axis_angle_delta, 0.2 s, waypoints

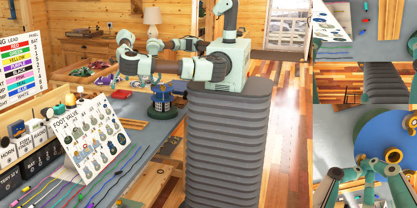R 507 -205 982, 0 0 -100, -71 70 0, 0, tips 0 -2 141, 11 -6 143, 4 9 140. L 512 138 1083, 0 0 -100, 48 -88 0, 142, tips 0 88 144, 76 -44 143, -76 -44 143. Base. Camera -234 1593 1601, 35 -86 -36, -93 -37 -1

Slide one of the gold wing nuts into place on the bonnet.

right position: 0.2 -0.5 -0.6; rotation: 0.00 0.00 -1.00 19.0; gripper: 0.6; thumb: 0.0 -0.9 0.5; index: -0.2 1.1 0.3; middle: -1.3 -0.4 0.6
left position: 0.1 -0.1 0.0; index: 0.0 0.0 0.0; middle: 0.0 0.0 0.0
base: 0.0 0.0 0.0
